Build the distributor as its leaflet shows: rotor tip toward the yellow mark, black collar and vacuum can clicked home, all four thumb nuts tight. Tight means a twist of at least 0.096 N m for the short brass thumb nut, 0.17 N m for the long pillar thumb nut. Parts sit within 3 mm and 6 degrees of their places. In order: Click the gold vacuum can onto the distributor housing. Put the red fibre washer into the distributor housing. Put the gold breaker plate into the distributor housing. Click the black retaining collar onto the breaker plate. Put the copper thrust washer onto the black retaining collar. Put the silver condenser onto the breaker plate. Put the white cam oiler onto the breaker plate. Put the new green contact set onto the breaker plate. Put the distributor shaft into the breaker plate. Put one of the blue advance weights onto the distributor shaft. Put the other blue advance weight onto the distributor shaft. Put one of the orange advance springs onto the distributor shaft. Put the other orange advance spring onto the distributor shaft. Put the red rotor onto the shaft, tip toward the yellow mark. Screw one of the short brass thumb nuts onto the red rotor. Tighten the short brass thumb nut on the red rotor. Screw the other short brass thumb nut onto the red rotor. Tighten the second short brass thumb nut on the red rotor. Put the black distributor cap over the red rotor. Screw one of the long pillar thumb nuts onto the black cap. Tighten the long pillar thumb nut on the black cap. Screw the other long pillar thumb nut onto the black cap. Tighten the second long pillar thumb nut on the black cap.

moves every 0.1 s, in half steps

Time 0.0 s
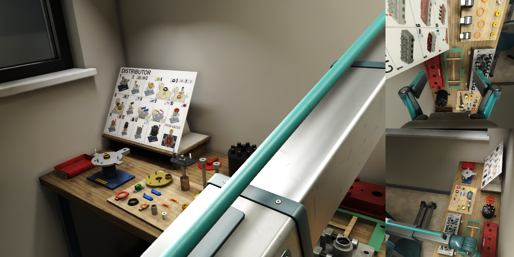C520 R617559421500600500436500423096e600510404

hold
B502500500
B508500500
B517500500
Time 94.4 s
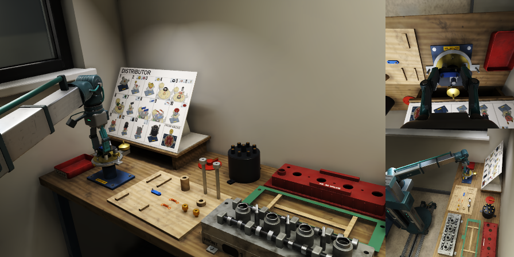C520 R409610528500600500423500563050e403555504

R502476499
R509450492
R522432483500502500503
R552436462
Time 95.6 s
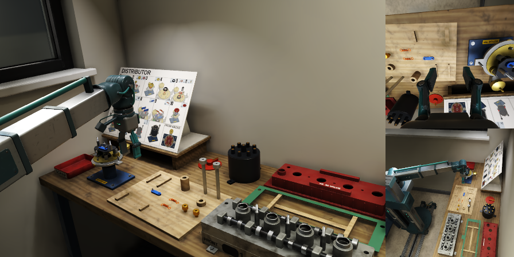C520 R441610505500600501425499566058e431556483

R592602435
R576602447
R559594458500502500500
R537576473
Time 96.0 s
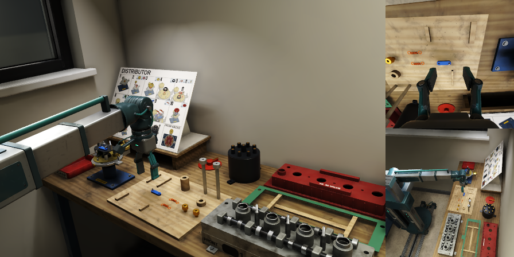C520 R454626496500600500425500567058e442569475

R521556484
R509532492
hold
hold
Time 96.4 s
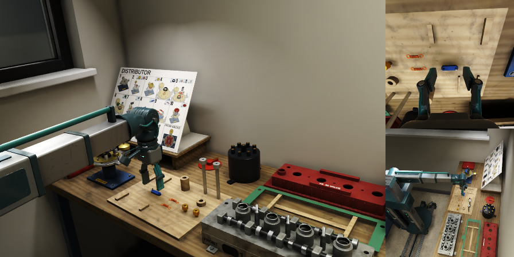C520 R457633494500600500426499567058e444575473

R500502500
hold
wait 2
R500506500
R500512500
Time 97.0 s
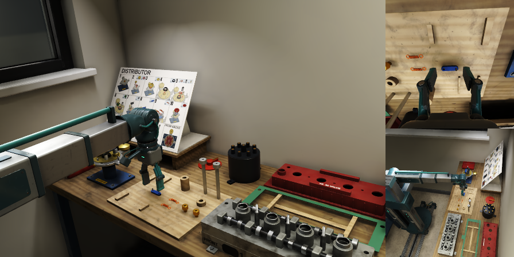C520 R457633494500600500426500567058e444576473

R500526500
R500534500
R500536500
R500528500
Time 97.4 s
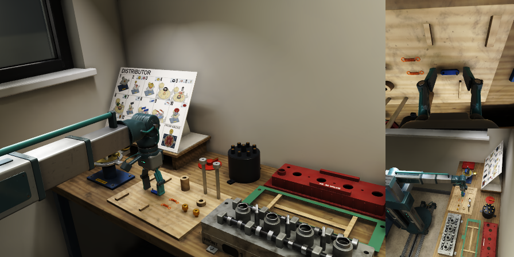C520 R457638494500600500426500567059e444580473

R500518500
hold
hold
hold
R500500500500500500476
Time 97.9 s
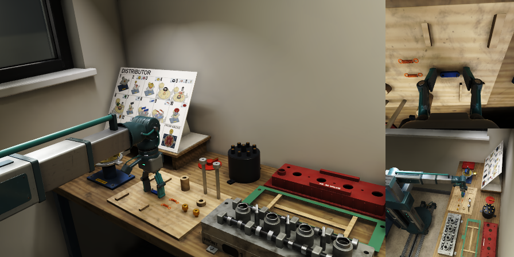C520 R457640494500600500426500567059e444581473

hold
hold
hold
hold
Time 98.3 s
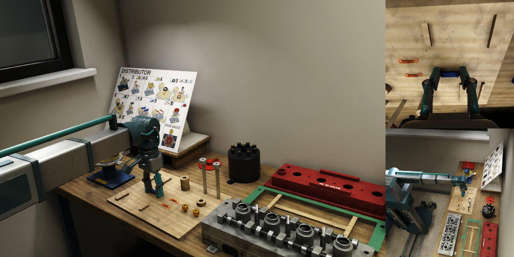C520 R457640494500600500426500567044e444581473

hold
hold
hold
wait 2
R494484505500490500500
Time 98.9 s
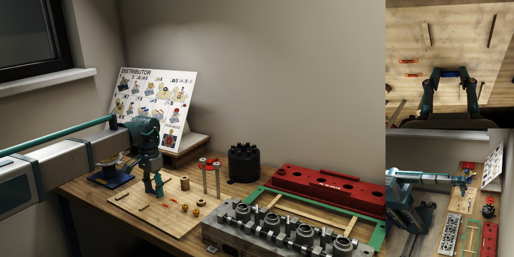C520 R457640494500600500426500567043e444581473

R488468513500474500500
R471444528500442500500
R458426543500414500500
R446416553500390500500
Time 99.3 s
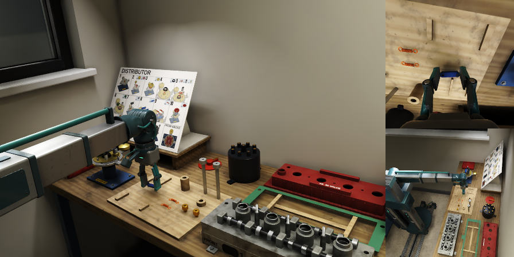C520 R454633498500600500412500548043e441576476

R439414561500378500500
R438416563500372500500
R436418564500370500500
R437422561500370500500
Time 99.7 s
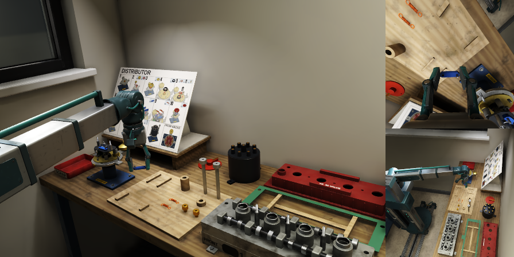C520 R444620507500600500401500483043e433564485

R435424562500370500500
R437428561500370500500
R438430563500370500500
R438434563500370500500
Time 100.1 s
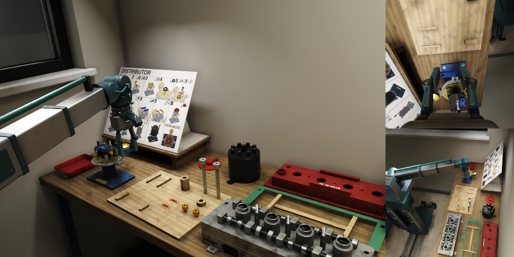C520 R434608517500600500435500424043e425554494

R438438563500370500500
R435444562498370501500
R436448564498370501500
R435458562498370501500
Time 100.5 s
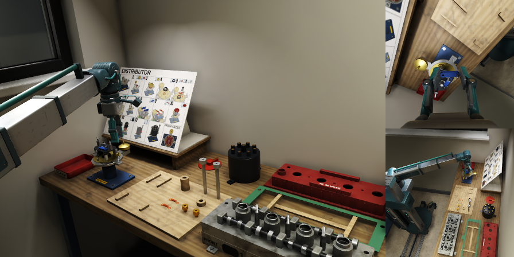C520 R425599527500600499500499400043e416546504

R438470563501370502500
R440500558501376502500
R446528553501386502500
R461548540500418500500
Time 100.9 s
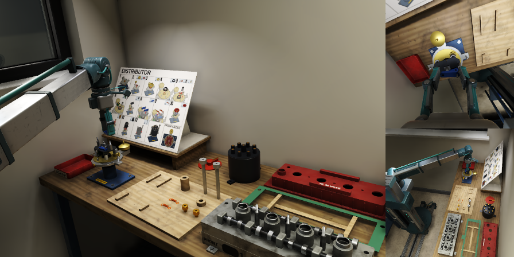C520 R415597536500600500562500421043e408544512

R477554523500452500500
R489542509
hold
hold
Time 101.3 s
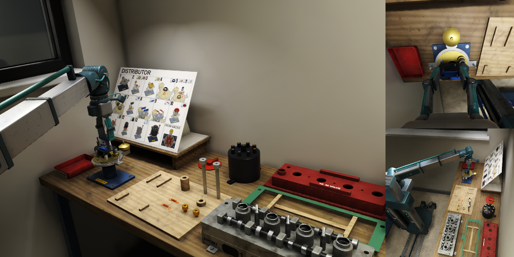C520 R412604539500600500577500436043e406550515

hold
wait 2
R501502502
R501504502
R501506502
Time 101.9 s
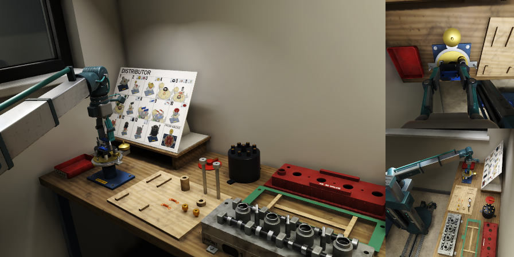C520 R412604539500600500577500436043e406551515

R501508502
R500510500
R500514500
R500516500
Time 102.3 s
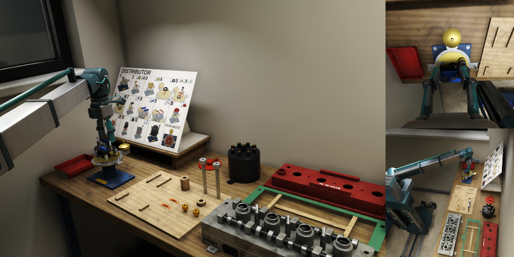C520 R412606539500600500577500436043e406552515

R500518500
R500516500
R500514500
R500510500
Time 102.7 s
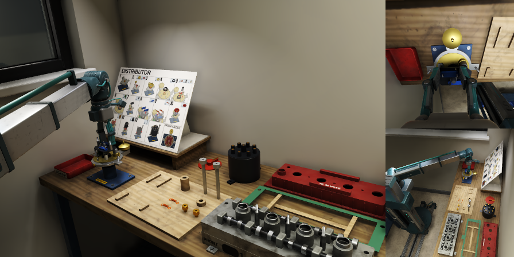C520 R412609539500600500577500436043e406554515

hold
hold
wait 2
R500500500500500500510
R500500500500500500506
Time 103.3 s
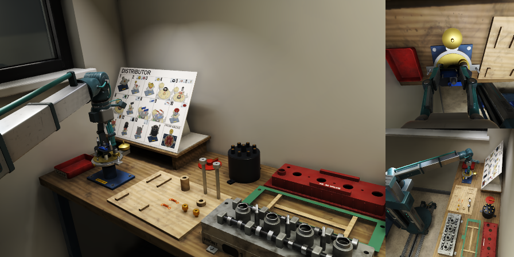C520 R412609539500600500577500436043e406555515

hold
hold
hold
hold
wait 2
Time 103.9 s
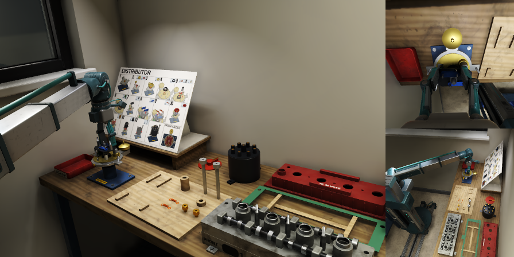C520 R412609539500600500577500436049e406555515

R500488500
R502472499500502500500
R506442492500510500500
R515420481500526500500
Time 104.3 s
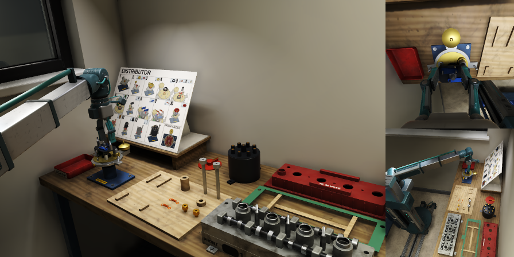C520 R413604539500600500575500434050e406552515

R535414458500558500500
R554428437500588500496
R569456421500612500500
R575484413500622500493
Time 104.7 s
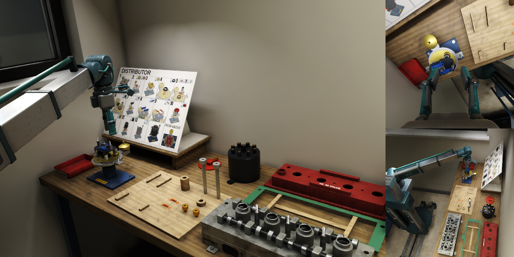C520 R421594529500600500539500408046e412542507

R578506410500628500500
R578522407500630500500
R580534409500630500497
R577544409500630500494
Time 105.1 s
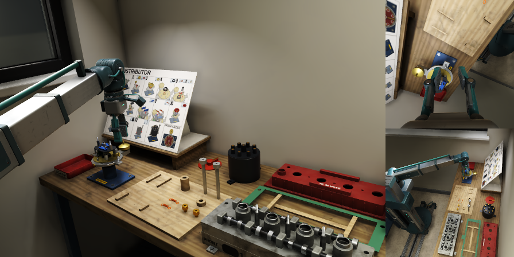C520 R433597515500600500471500404038e422544494

R578552410500630500500
R578556410499630498500
R580562409499630498500
R578566407497630500500
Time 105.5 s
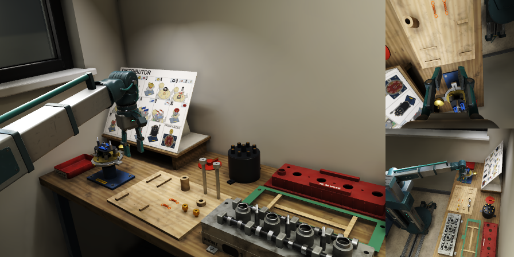C520 R445606501500600500416500446037e432551481

R578572407500630500500
R577576409500630500500
R577582409500630500500
R577588411500628500500
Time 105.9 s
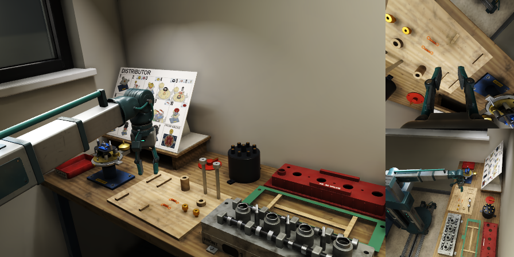C520 R457618487499600500401499512037e442561467

R571588417499618498500
R561586427499604498500
R546572446499576498500
R531554465500550500500
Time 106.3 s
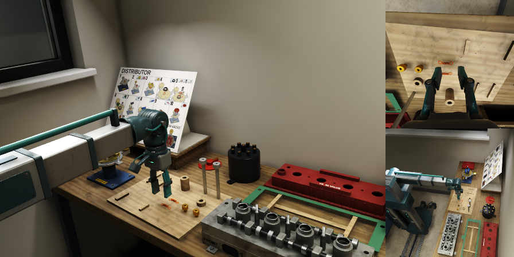C520 R467631476500600500421500561037e451573457

R514534482500526500500
R506516492
hold
hold
hold
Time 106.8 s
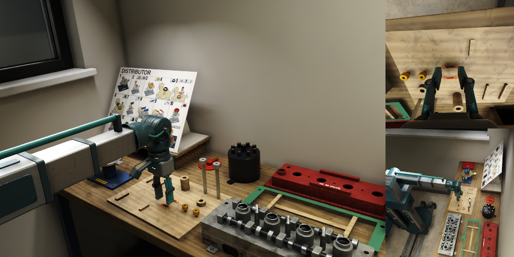C520 R468634474500600500426500567037e452576455

R500510500
R500518500500502500500
R500526500
R500528500
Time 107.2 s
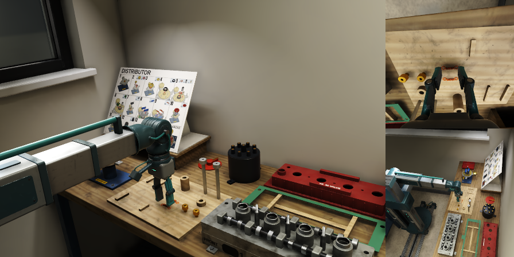C520 R468636474500600500426500568037e452578455

R500522500
hold
hold
hold
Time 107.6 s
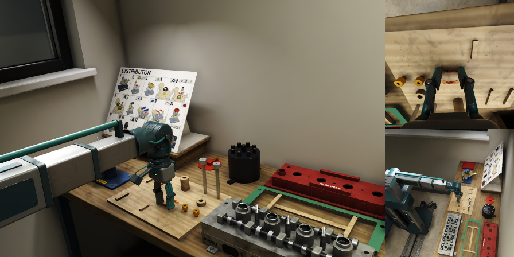C520 R468639474500600500427500568037e452580455

R498500501500500500476
hold
hold
R500500500
hold
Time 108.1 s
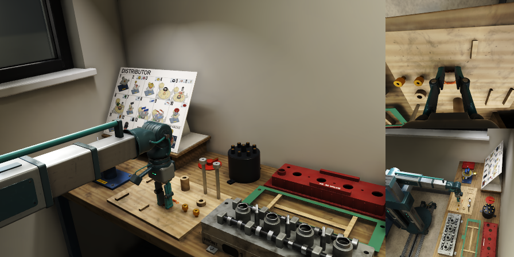C520 R468639474500600500427500568022e452580455

hold
hold
hold
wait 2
R495488504500496500500
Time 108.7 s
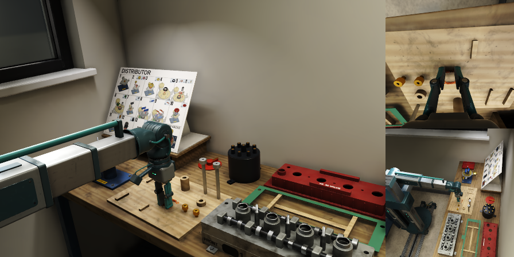C520 R468639474500600500427500568021e452580455

R491476511500488500500
R473452529500468500500
R456434547500448500500
R438418565500428500500
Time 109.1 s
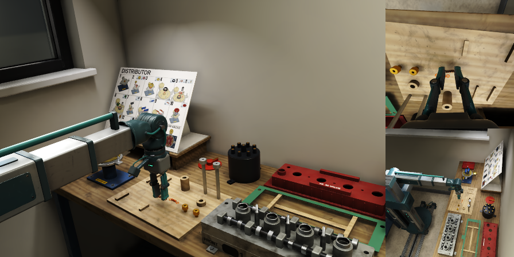C520 R464631479500600500416500554021e450576458

R424410577500416500500
R418408585500408500500
R413408589500402500500
R410410592500400500500
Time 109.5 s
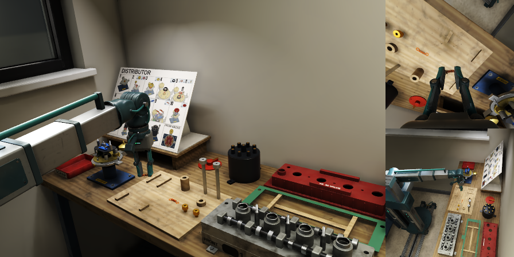C520 R451617492500600500400500507021e439564469

R409412593500398500500
R409416596501396502500
R407420597500394503500
R406424599500392503500
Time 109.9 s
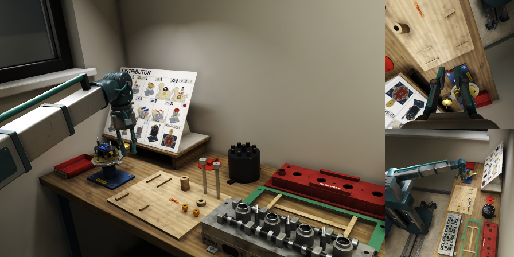C520 R437604507500600500412500453021e428552483

R404430600500390500500
R401440603500386500500
R400458604500386500500
R410494592500398500500
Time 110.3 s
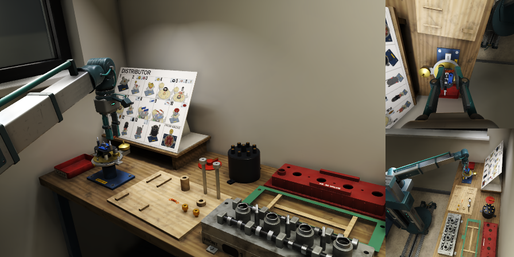C520 R422595523500600500454500411021e415543498

R426530576501416502500
R453552549501446502500
R476552527501470502500
R491536511
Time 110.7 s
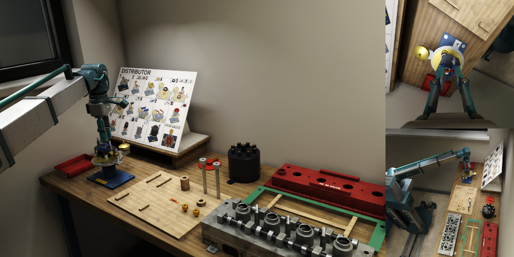C520 R414602531500600500482500402021e407548507

hold
hold
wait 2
R500502500
R500506500
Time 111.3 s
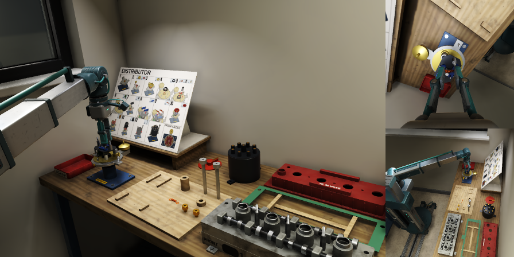C520 R414603531500600500483500401021e407550507

R500508500
R500510500
R500510500
R500510500
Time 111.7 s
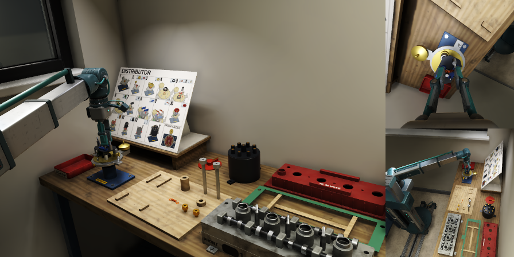C520 R414605531500600500483500401021e407551507

hold
hold
hold
R500502500500500500510
R500502500500500500507
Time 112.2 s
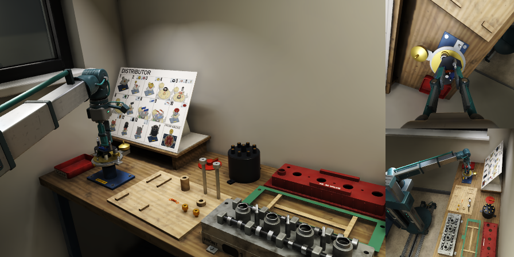C520 R414605531500600500483500401021e407552507

hold
hold
hold
hold
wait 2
